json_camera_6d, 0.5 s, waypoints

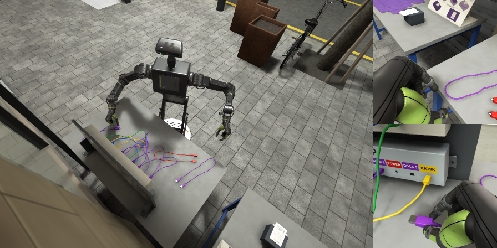R -575 15 1415, 41 79 45, -64 60 -47, 3, tips 17 35 125, 16 60 126, 7 46 62, -10 43 55, -22 42 51. L 252 104 1326, -56 70 45, -54 -71 44, 18, tips 15 -24 124, 15 -70 125, 7 -43 74, -10 -41 66, -21 -39 59. Base. Camera 1310, 8 -56 -82
{"right": {"position": [-0.575, 0.015, 1.415], "rotation": [0.647, 0.094, -0.757, -0.643, 0.601, -0.475], "gripper": 0.003, "thumb": [0.017, 0.035, 0.125], "index": [0.016, 0.060, 0.126], "middle": [0.007, 0.046, 0.062], "ring": [-0.010, 0.043, 0.055], "little": [-0.022, 0.042, 0.051]}, "left": {"position": [0.252, 0.104, 1.326], "rotation": [-0.631, -0.007, -0.776, -0.540, -0.714, 0.445], "gripper": 0.018, "thumb": [0.015, -0.024, 0.124], "index": [0.015, -0.070, 0.125], "middle": [0.007, -0.043, 0.074], "ring": [-0.010, -0.041, 0.066], "little": [-0.021, -0.039, 0.059]}, "base": [0.000, 0.000, 0.000]}

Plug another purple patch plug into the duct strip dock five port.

{"right": {"position": [-0.570, 0.028, 1.404], "rotation": [0.406, 0.244, -0.881, -0.886, 0.344, -0.312], "gripper": 0.000, "thumb": [0.019, 0.050, 0.120], "index": [0.018, 0.044, 0.120], "middle": [0.007, 0.045, 0.063], "ring": [-0.010, 0.044, 0.055], "little": [-0.022, 0.042, 0.051]}, "left": {"position": [0.252, 0.104, 1.326], "rotation": [-0.631, -0.006, -0.776, -0.540, -0.715, 0.444], "gripper": 0.018, "thumb": [0.015, -0.024, 0.124], "index": [0.015, -0.070, 0.125], "middle": [0.007, -0.043, 0.074], "ring": [-0.010, -0.041, 0.066], "little": [-0.022, -0.039, 0.059]}, "base": [0.000, 0.000, 0.000]}
